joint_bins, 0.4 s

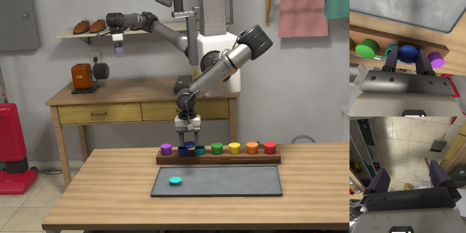R joints 125 51 -101 109 -64 98 -123, 453 -251 330, 0 0 -100, 0 -100 0, 94. L joints 23 120 -53 126 100 -53 87, 256 541 98, 0 1 -100, 96 -29 0, 43. Torso joints 340. Base. Camera 546 2113 763, -14 -93 -33, -98 18 -8

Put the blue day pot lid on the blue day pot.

128 128 128 128 128 128 128 255 116 113 150 139 112 119 161 102 128 128 128 128
